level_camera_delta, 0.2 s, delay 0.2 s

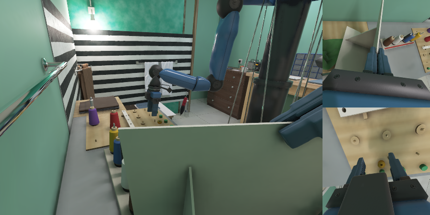R -47 349 848, -9 99 -4, -41 0 91, 58. L 152 90 168, -72 69 10, -4 -18 98, 7. Base. Camera 443, 1 36 93, 100 -2 0

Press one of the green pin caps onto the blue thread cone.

R537518584504500492500 L500499500500500500493 B500500500
